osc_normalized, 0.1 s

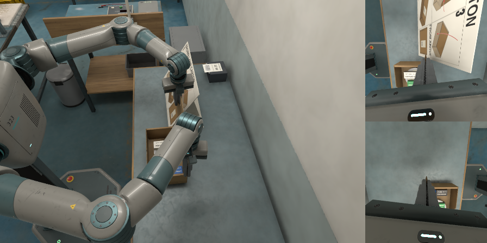R 683 -184 217, -2 -14 -99, -99 15 0, 3. L 684 181 216, -2 13 -99, 99 14 0, 2. Base. Camera 614 -568 1050, 8 60 -80, 99 -12 1

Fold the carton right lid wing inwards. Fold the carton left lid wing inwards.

[-0.026, 0.009, 0.000, -0.001, -0.002, -0.121, 0.92, -0.028, -0.008, 0.000, 0.001, -0.003, 0.111, 0.93, 0.000, 0.000, 0.000]
